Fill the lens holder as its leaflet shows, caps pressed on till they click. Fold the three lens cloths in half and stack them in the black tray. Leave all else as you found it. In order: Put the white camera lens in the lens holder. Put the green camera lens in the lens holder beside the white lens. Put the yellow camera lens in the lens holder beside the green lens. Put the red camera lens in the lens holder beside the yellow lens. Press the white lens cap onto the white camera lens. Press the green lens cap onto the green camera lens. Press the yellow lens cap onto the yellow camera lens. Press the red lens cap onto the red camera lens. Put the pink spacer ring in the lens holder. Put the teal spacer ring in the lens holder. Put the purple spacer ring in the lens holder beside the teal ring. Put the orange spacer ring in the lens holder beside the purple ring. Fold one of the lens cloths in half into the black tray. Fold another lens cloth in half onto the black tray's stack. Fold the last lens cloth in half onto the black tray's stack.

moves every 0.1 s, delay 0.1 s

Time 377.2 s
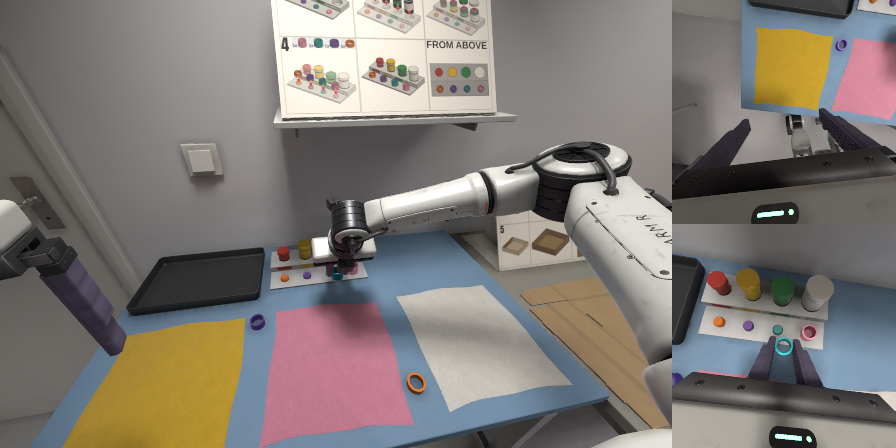C532 R501617368492587549599500516031e576535321 L425570281500600500591500542128e382515220 E475532

R492505500
hold
R499500500
hold
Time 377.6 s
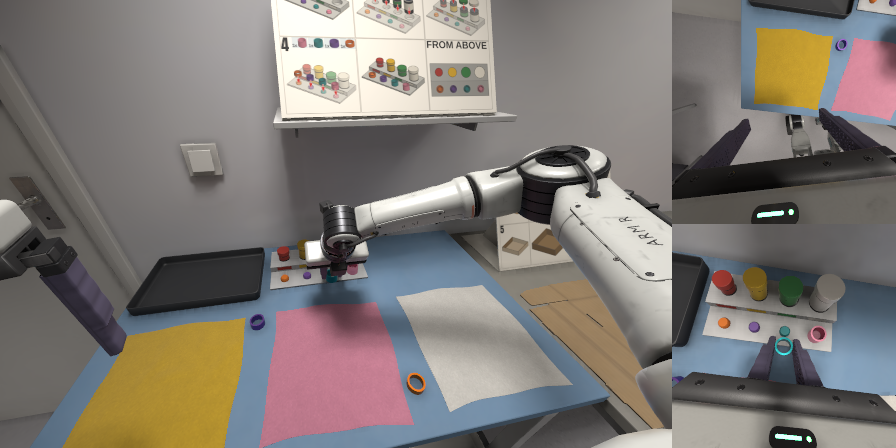C532 R499619368492587549599500516031e574536322 L425570281500600500591500542128e382515220 E475532

hold
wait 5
R499500503
R499500508
R498501513
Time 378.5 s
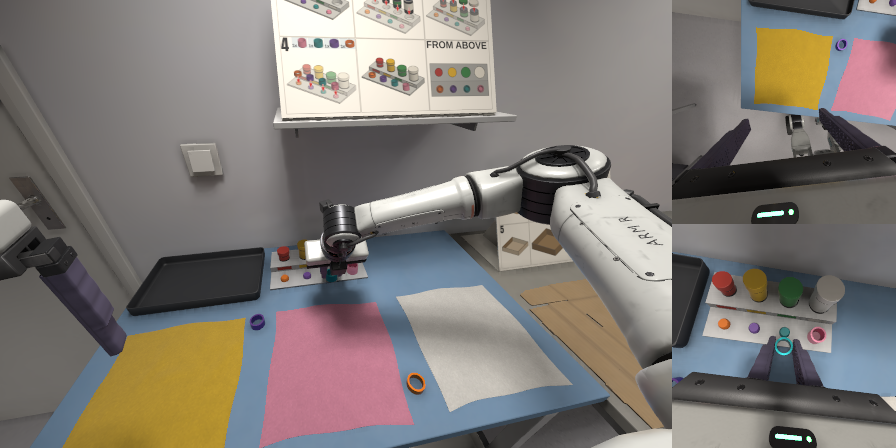C532 R499619369492587549599500516031e574536322 L425570281500600500591500542128e382515220 E475532

R497501516
R497501515e494499501
R498501512
R499502507
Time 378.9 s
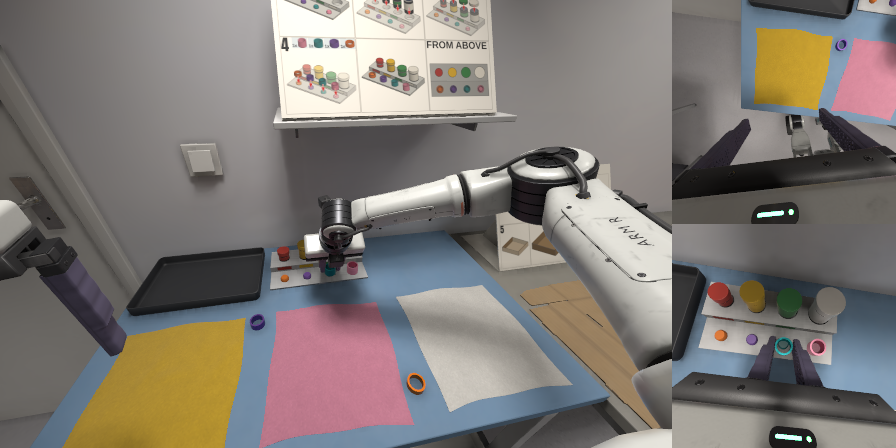C532 R498619376492587549599500516031e571536323 L425570281500600500591500542128e382515220 E475532

R499504503
R500504501
R500505500
R500505500
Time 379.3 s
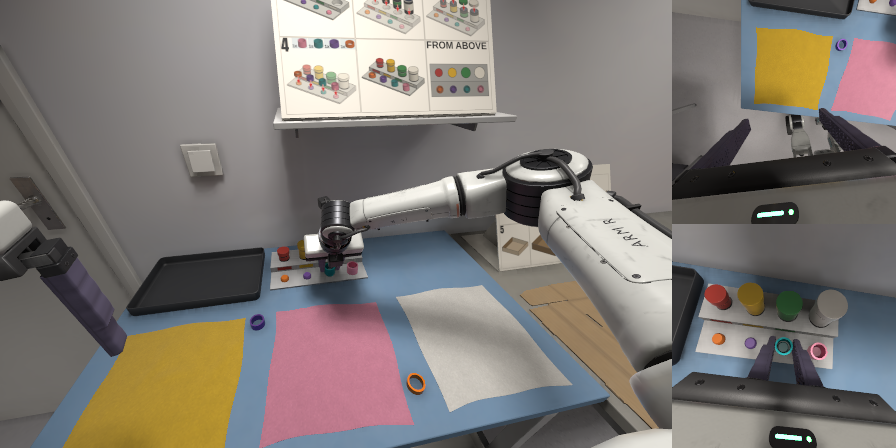C532 R498621377492587549599500516031e571537323 L425570281500600500591500542128e382515220 E475532

R500505500
R500504500
R500503500
R500502500
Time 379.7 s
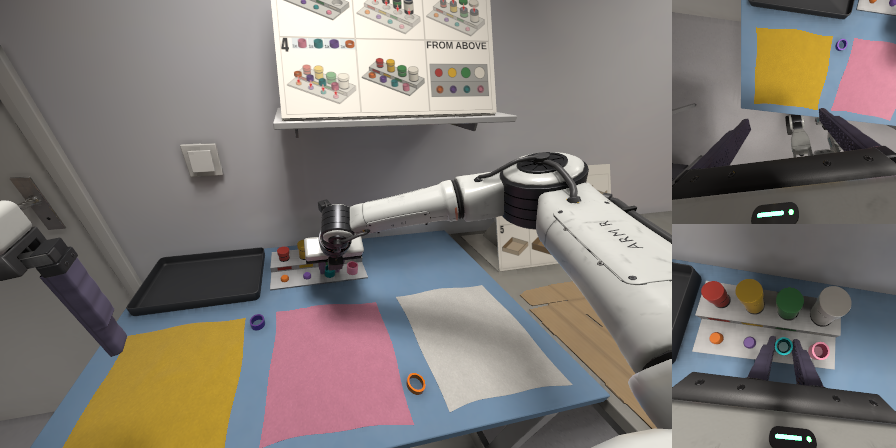C532 R498623377492587549599500516031e571538323 L425570281500600500591500542128e382515220 E475532

hold
R500502499500500500500
hold
hold
R500502500499500500512
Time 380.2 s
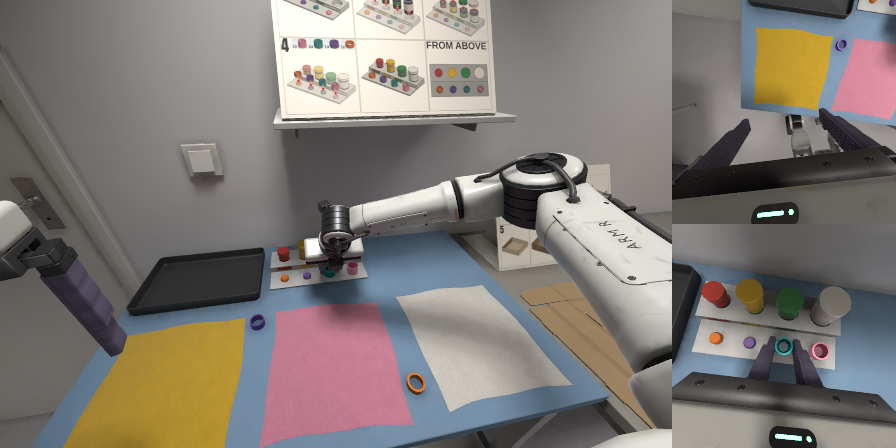C532 R498623377492586550599500516031e570538323 L425570281500600500591500542128e382515220 E475532

hold
hold
hold
hold
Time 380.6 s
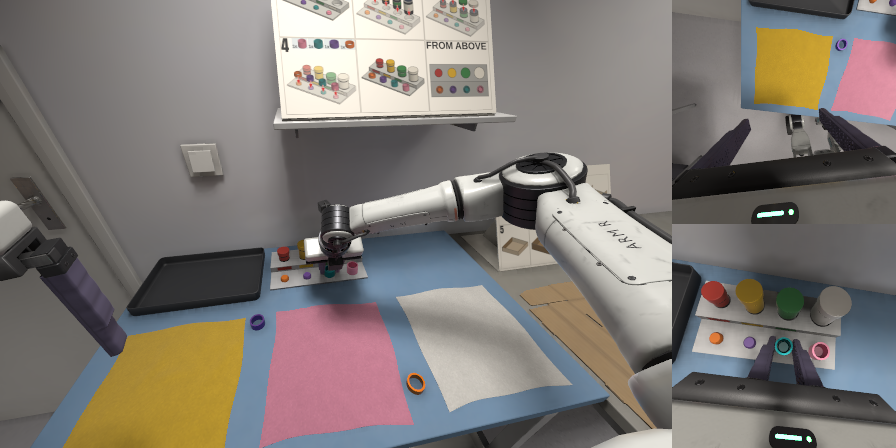C532 R498623377492587549599500516031e570538323 L425570281500600500591500542128e382515220 E475532

R500500500
hold
R500495500
R500491500
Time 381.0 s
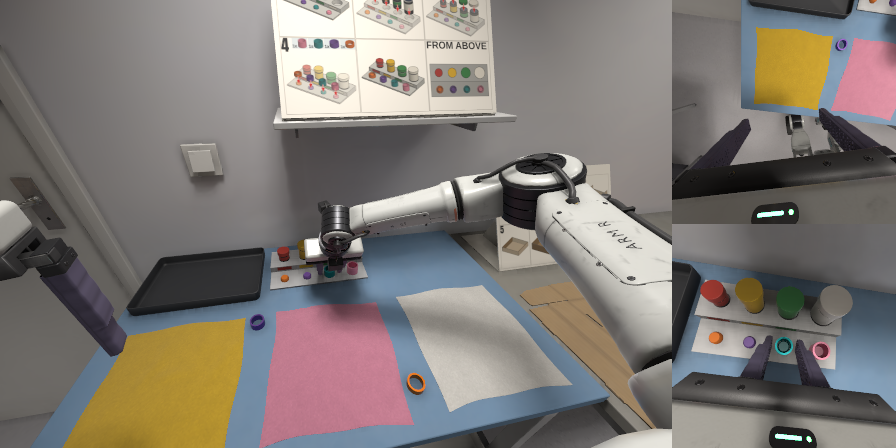C532 R498622377492587549599500516043e571538323 L425570281500600500591500542128e382515220 E475532

R500487500
R500485500
R500488500
R500493500
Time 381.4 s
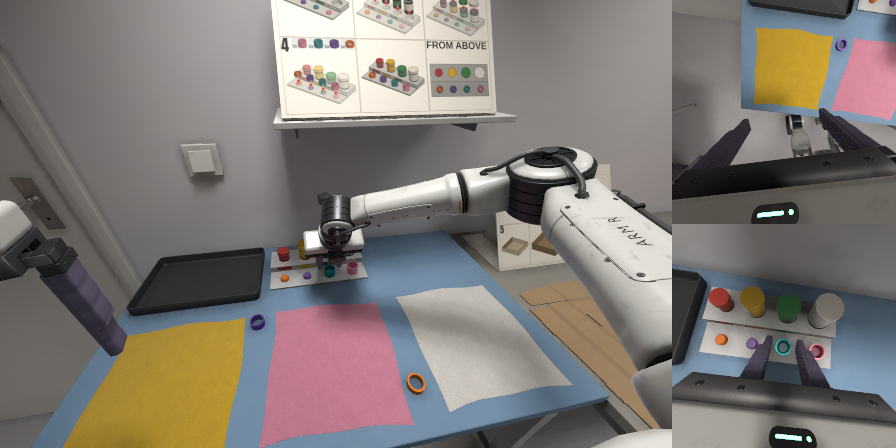C532 R498617376492587549599500516043e572536323 L425570281500600500591500542128e382515220 E475532

R500496500
hold
hold
hold
R497500498
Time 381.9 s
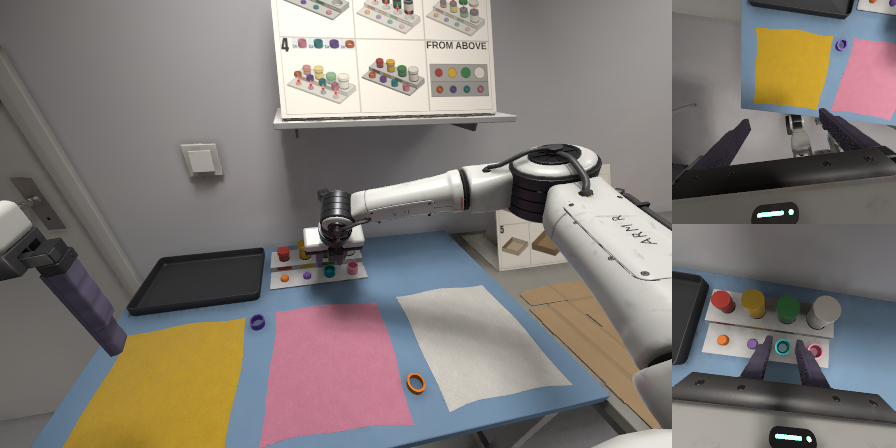C532 R498616376492587549599500516043e572535322 L425570281500600500591500542128e382515220 E475532

R493500493500499500500
R486501486500497500500
R480501481500497500500e488496501
R474500475500496500500e483494501
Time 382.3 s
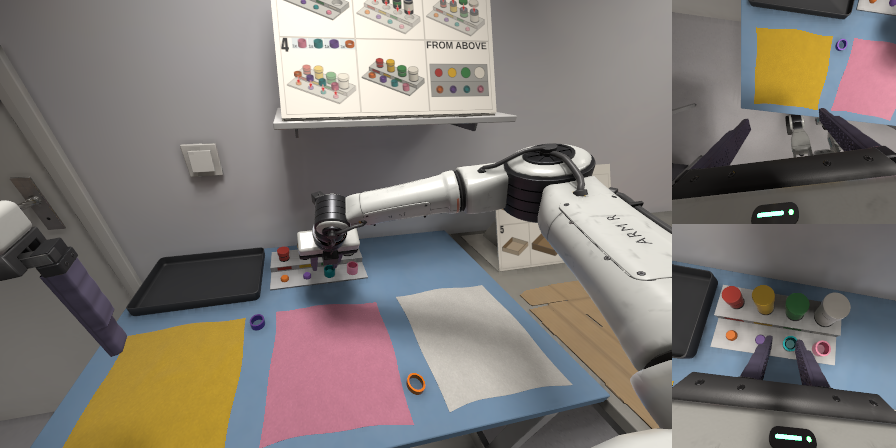C532 R493616372490587549598500519043e570535323 L425570281500600500591500542128e382515220 E475532

R469499471500495500503
R468500468500495500500
R467501467500495500500
R467500468500495500500
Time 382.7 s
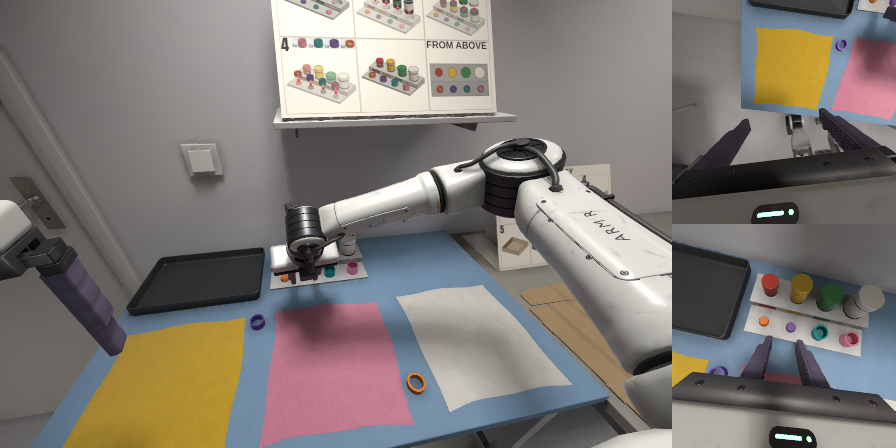C532 R480616359487587548597500526043e561534323 L425570281500600500591500542128e382515220 E475532

R467500469500495500503
R469500470500495500500e473498497
R472500472500495500500e474497496
R476500477500496500500e478498496
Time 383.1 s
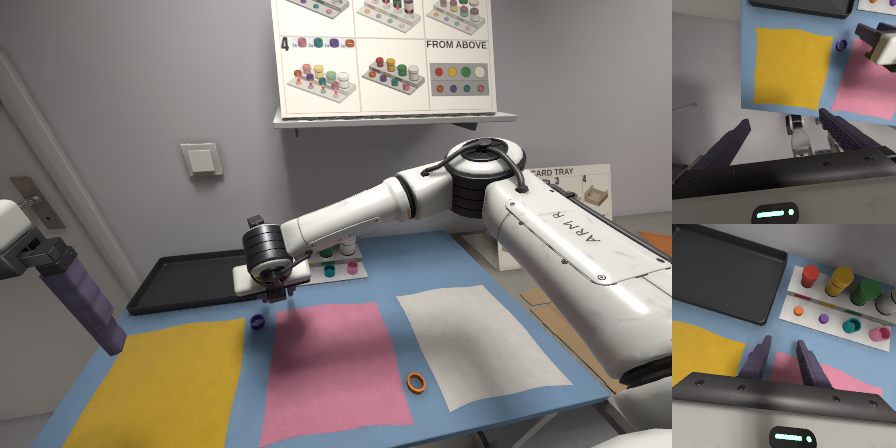C532 R466616346484586547594500533047e549533323 L425570281500600500591500542128e382515220 E475532

R481501481499497501500
R486502486
R489504490500498500500
R493508494
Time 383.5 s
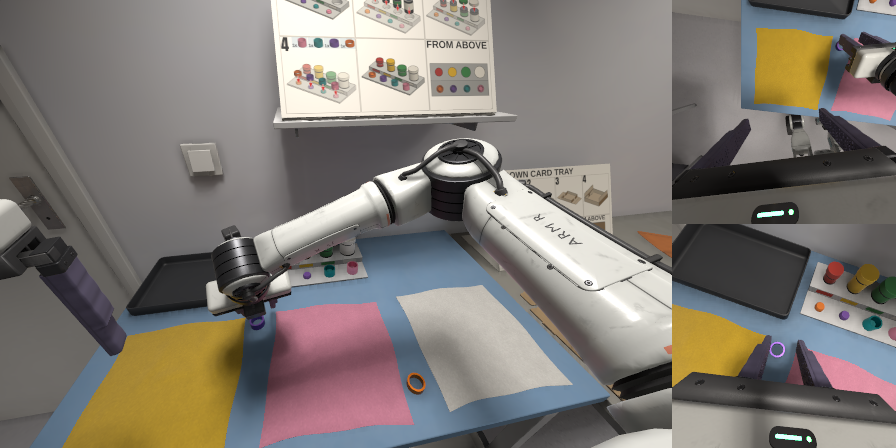C532 R458616338482587546593500537047e541533321 L425570281500600500591500542128e382515220 E475532

R497511496
R499513499
R500514500
R500512500
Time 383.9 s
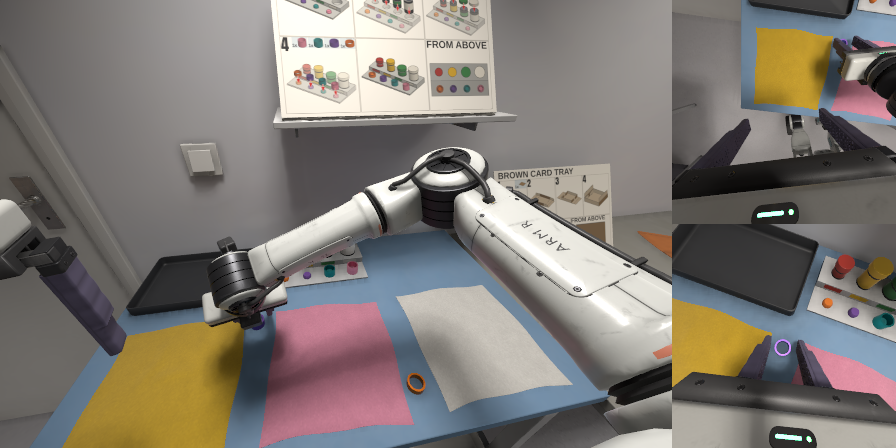C532 R457621337481587546593500537047e538536321 L425570281500600500591500542128e382515220 E475532

R500508500
hold
hold
hold
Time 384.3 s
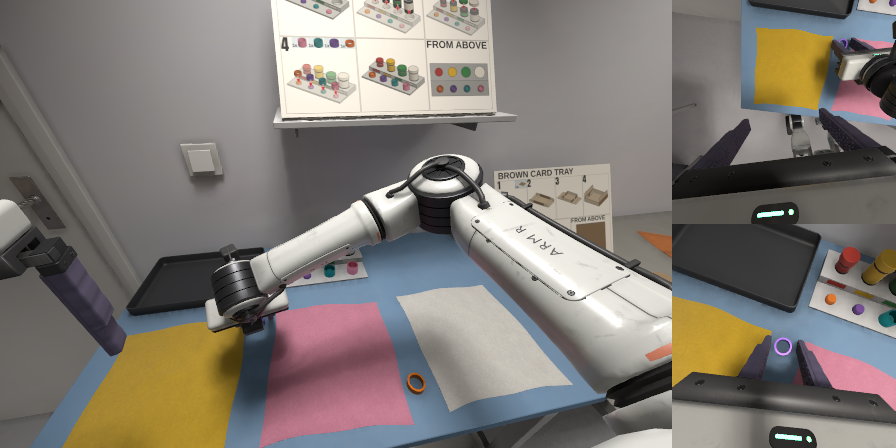C532 R457624337481587546593500538047e538538321 L425570281500600500591500542128e382515220 E475532

R500500500500500500460
R500500500500500500460
R500500500500500500460
R500500500500500500460
R500500500500500500490
R500500500500500500490
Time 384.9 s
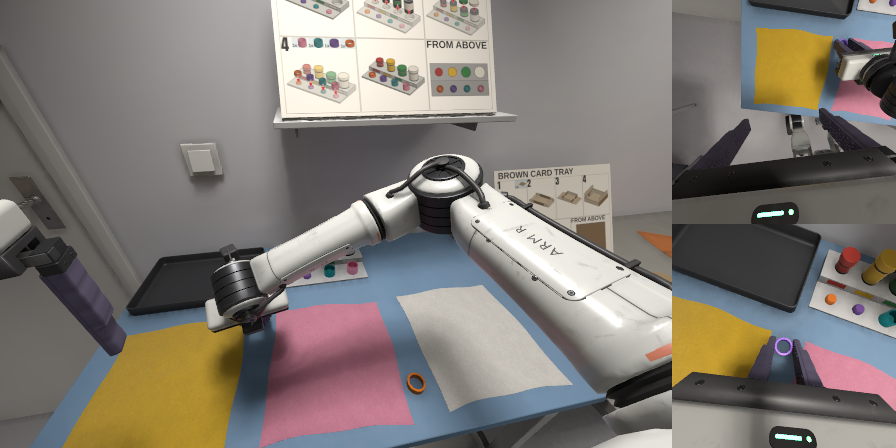C532 R457624337481587546593500538031e538538321 L425570281500600500591500542128e382515220 E475532

R500500500500500500490
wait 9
R500496500
R500492500
R500488501
R501487502
R504489504500501500500
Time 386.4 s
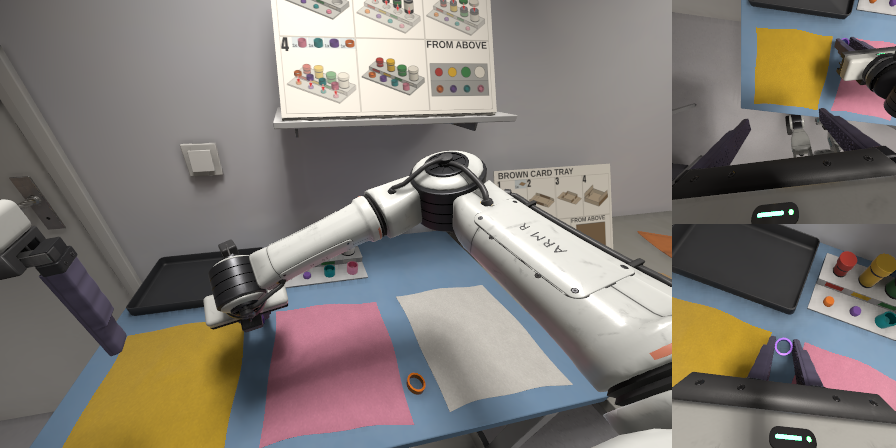C532 R457620337481587546593500538031e539536321 L425570281500600500591500542128e382515220 E475532

R508494507500502500500
R512498513500503500500
R517500519500504500500e515498503
R523501525500506500500e518497503
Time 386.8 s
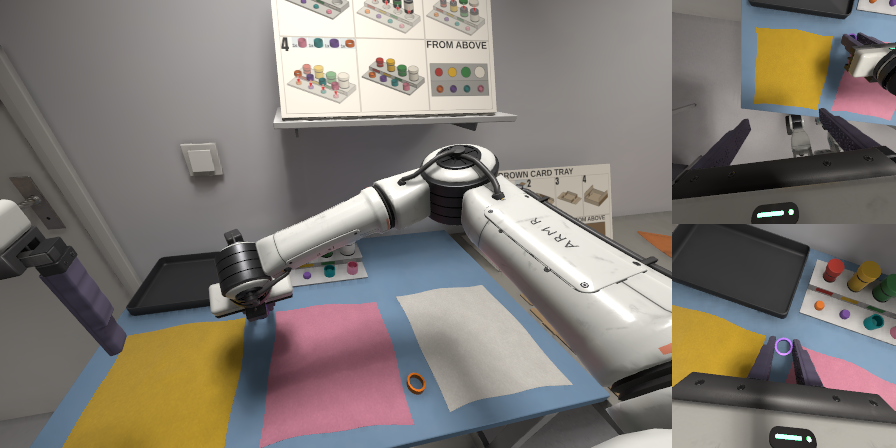C532 R460618340482587547594500535031e542535322 L425570281500600500591500542128e382515220 E475532

R527501529500507500500e521497503
R528501530500507500500
R528500529500506500500
R525501526500506499500
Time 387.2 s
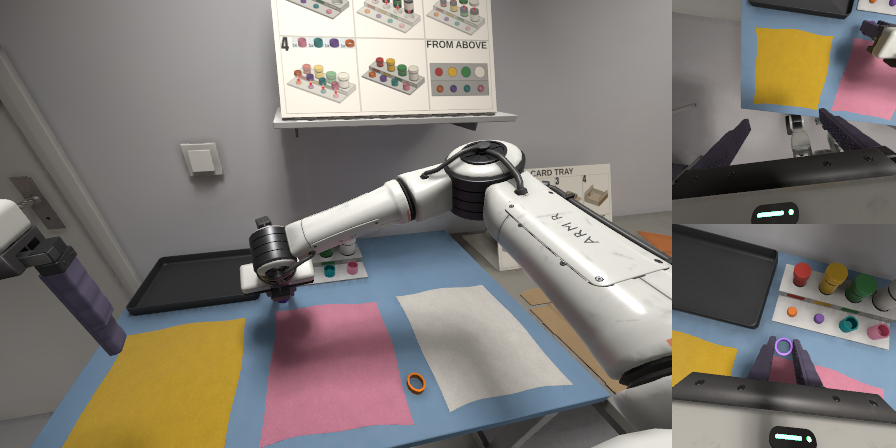C532 R473618354487587548597500525031e553535323 L425570281500600500591500542128e382515220 E475532

R521501523500505499500
R517501518501504500500
R513501514501503500500
R509500509500502500500
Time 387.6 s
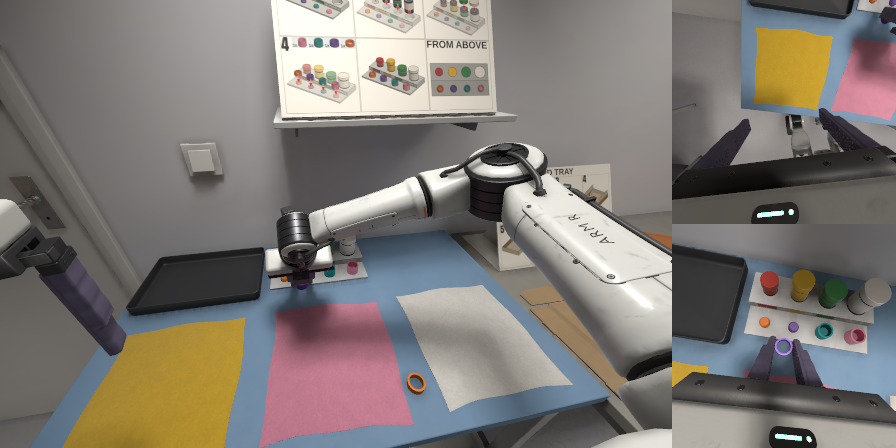C532 R481619362491587549598500519031e558535324 L425570281500600500591500542128e382515220 E475532

R505500506
R502499503500501500500
hold
hold
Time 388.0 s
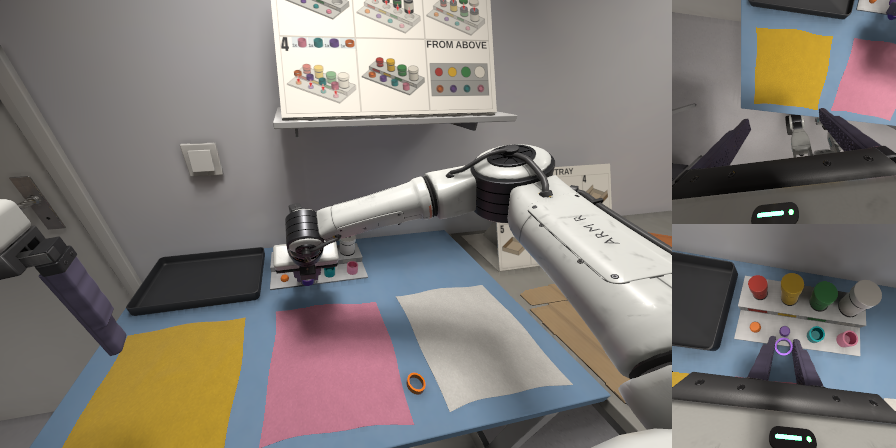C532 R484619365492587549599500517031e560536324 L425570281500600500591500542128e382515220 E475532

hold
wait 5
R499501503
R499501507
R498500513
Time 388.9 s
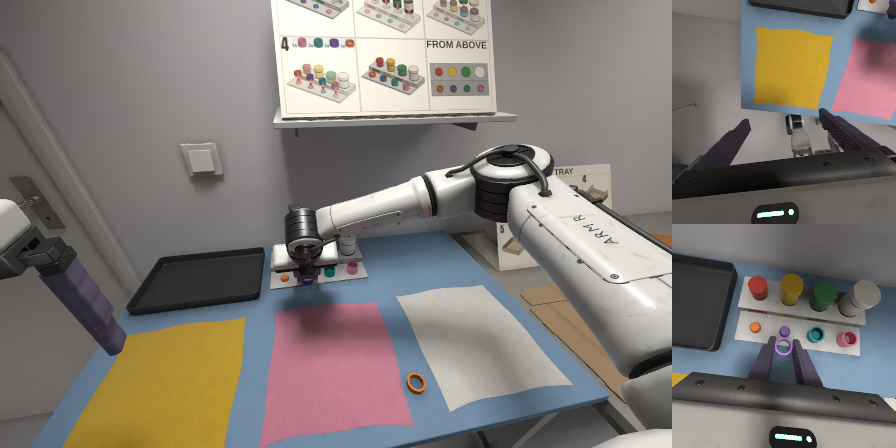C532 R483619366492587549599500516031e559536324 L425570281500600500591500542128e382515220 E475532

R497500517
R497501515
R498501511
R499502507
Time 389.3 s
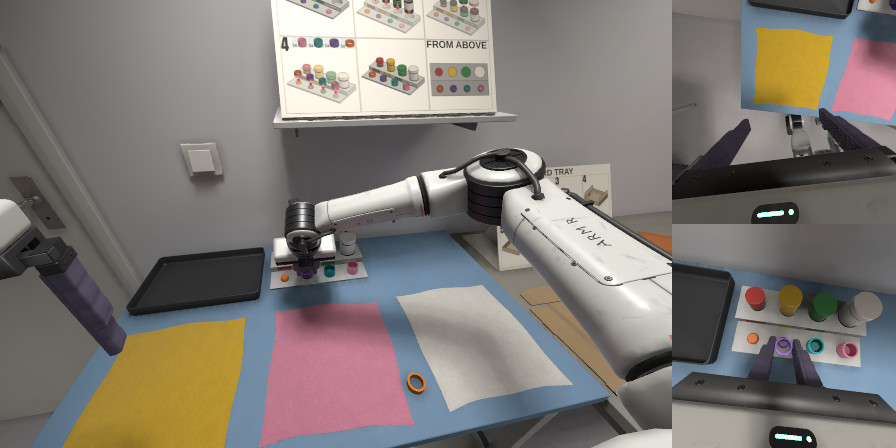C532 R482619372492587549599500516031e557537324 L425570281500600500591500542128e382515220 E475532

R499504504
R500505502
R500505500
R500505500
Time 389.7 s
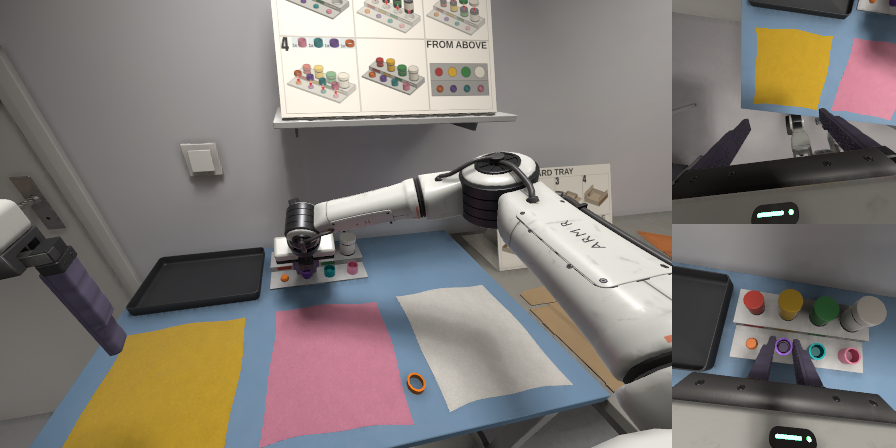C532 R482621374492587549599500516031e556539324 L425570281500600500591500542128e382515220 E475532

R500505500
R500504500
R500503500
R500502500
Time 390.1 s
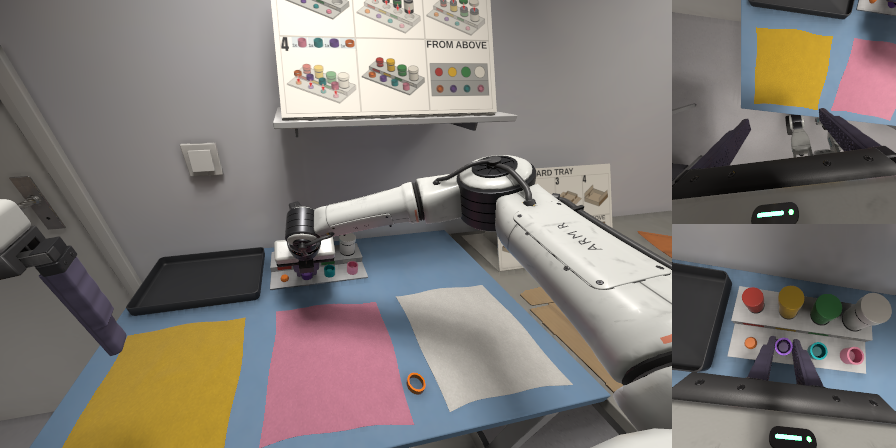C532 R482622374492587549599500516031e556539324 L425570281500600500591500542128e382515220 E475532

hold
hold
R501502500500500500512
Re498498500
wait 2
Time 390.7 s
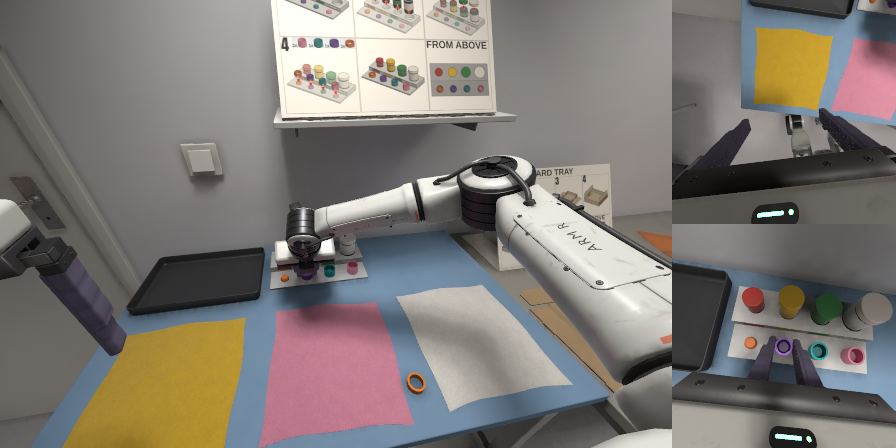C532 R482623374492586550599500516034e556539324 L425570281500600500591500542128e382515220 E475532

hold
hold
R500498499
R500494500
R500489500
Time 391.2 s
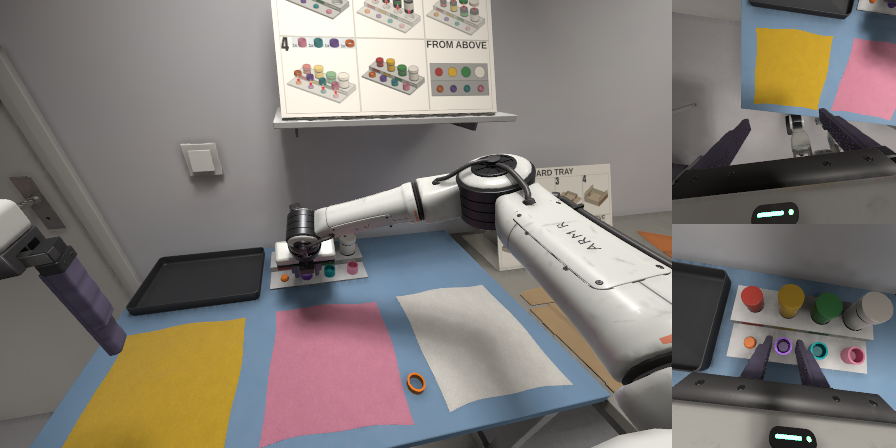C532 R482623374492587549599500516043e556539324 L425570281500600500591500542128e382515220 E475532

R500486500
R499487500
R500491500
R500495500
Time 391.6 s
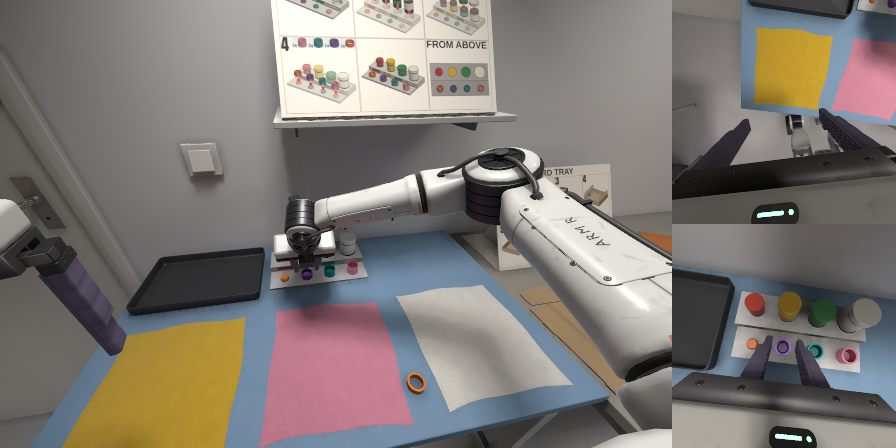C532 R482618374492586550599500516043e557536324 L425570281500600500591500542128e382515220 E475532

hold
hold
hold
R503500497500498500500
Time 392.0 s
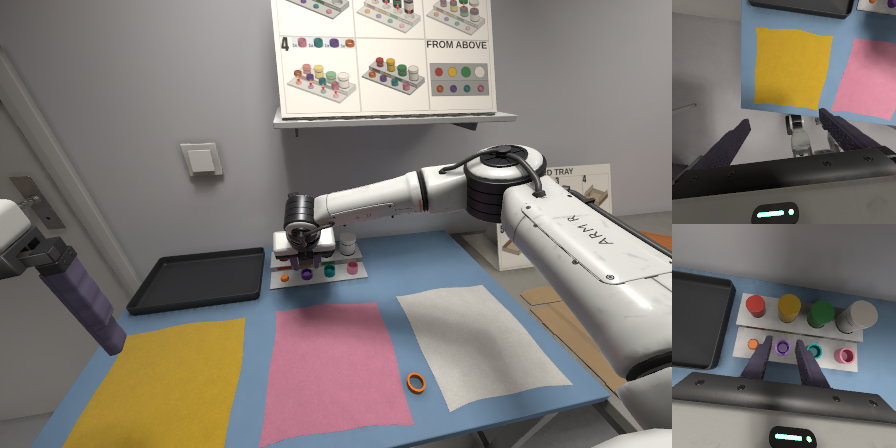C532 R482616374492587549599500516043e557536324 L425570281500600500591500542128e382515220 E475532

R507500493500495500500
R513499486499491500500
R518499480499488500503
R521498476499485500500
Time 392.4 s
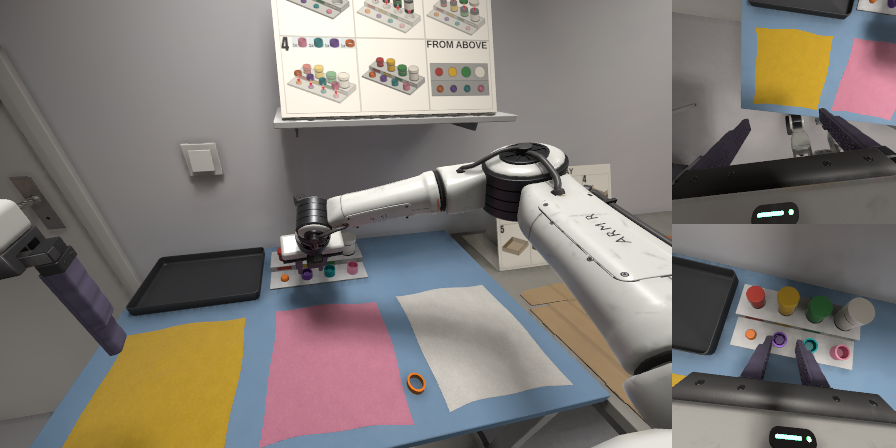C532 R487616368486587548596500529043e567535323 L425570281500600500591500542128e382515220 E475532

R522498474498484499500e540493492
R522498474498483499500
R523499474498483499500
R524499473498483499500
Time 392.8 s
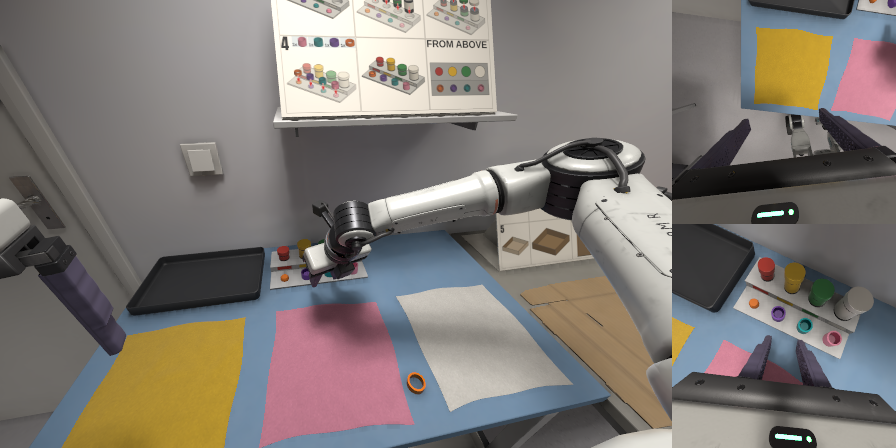C532 R496615358476588542587500549046e580533320 L425570281500600500591500542128e382515220 E475532

R523498473499484499500
R523498474499484499500e534502483
R522499474498483499503e534501481
R523499474498483499500
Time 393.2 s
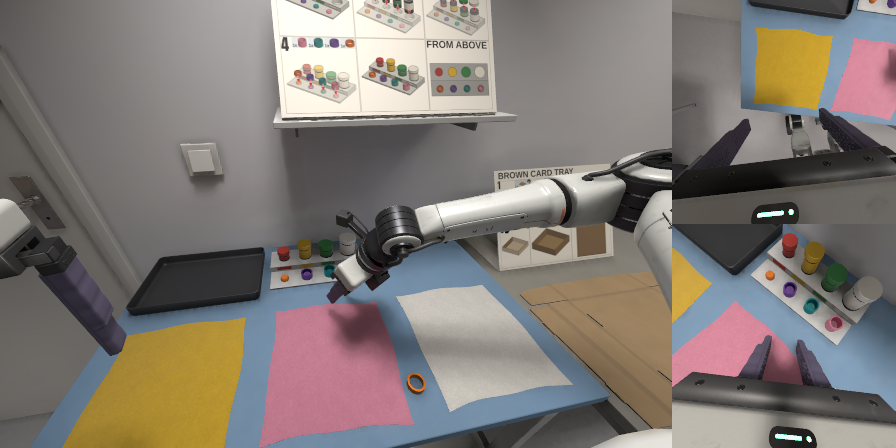C532 R506614347468588534572500569046e597534313 L425570281500600500591500542128e382515220 E475532

R523499474499484499500
R522499474499484499500
R520500475499483499500
R519501475499483499500
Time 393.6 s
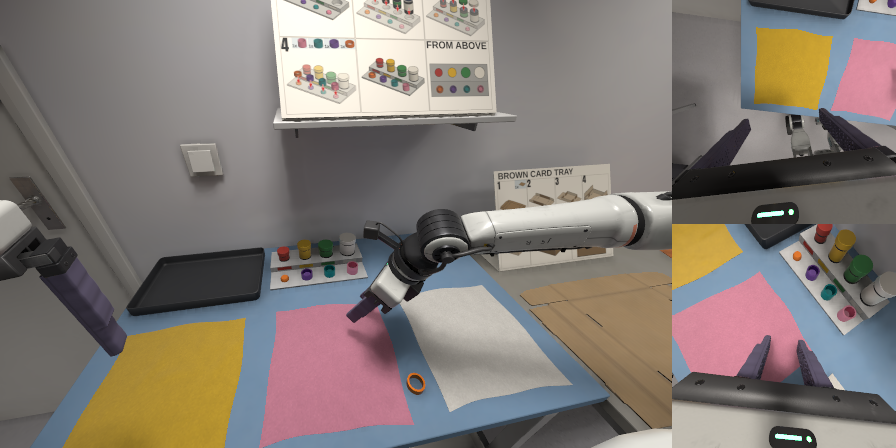C532 R516614334461589523550500587049e614539300 L425570281500600500591500542128e382515220 E475532

R519502476499483498500
R518502476499483498500
R517502476499483499503
R516503477500484499500
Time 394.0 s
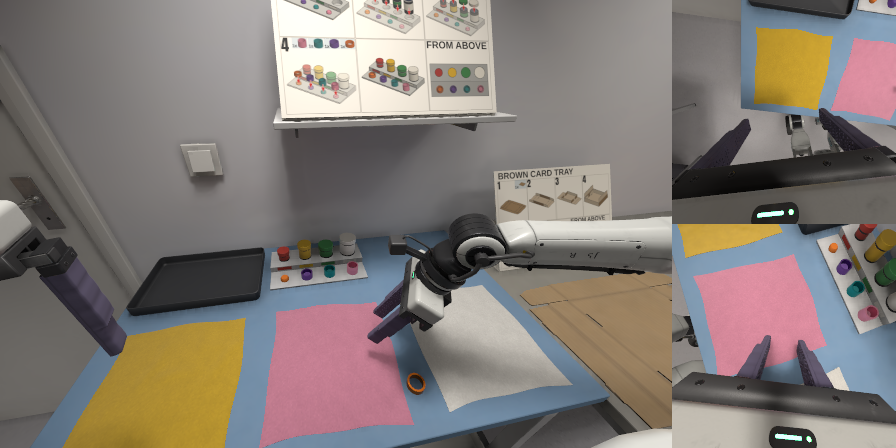C532 R523615324458590513529500596049e621543293 L425570281500600500591500542128e382515220 E475532

R515503477500483500500
R516504477499483499500
R516504477499483499500
R515504478500483499500
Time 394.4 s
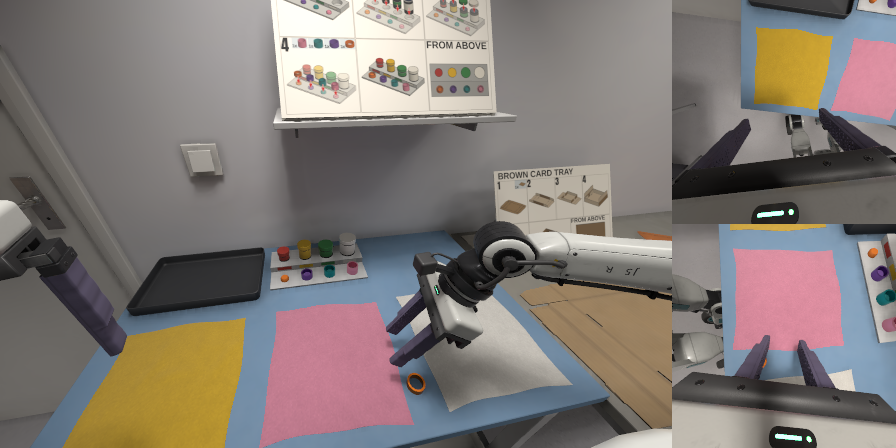C532 R531616313457590500501500600052e628548281 L425570281500600500591500542128e382515220 E475532

R515504479500484499500
R513504481500486499500e505508486
R510504485500489500500e504509488
R507507490500492500500
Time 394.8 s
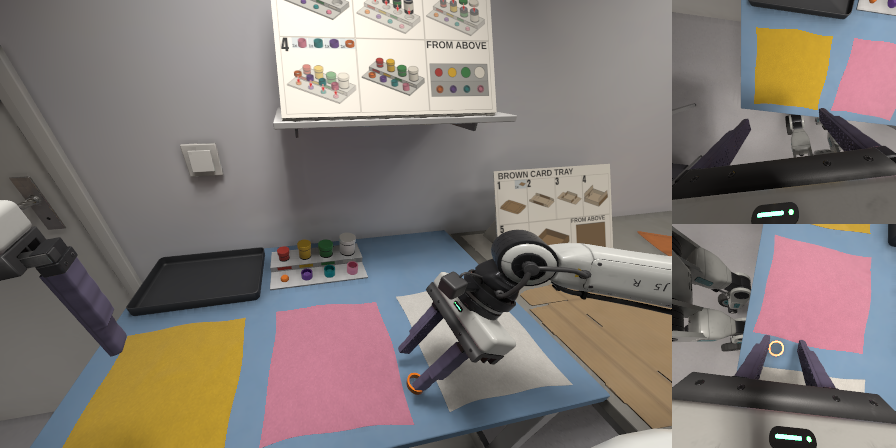C532 R536617305458591493482499598052e631550276 L425570281500600500591500542128e382515220 E475532

R504511493499495499500
R502513497
R501514500
R500511500
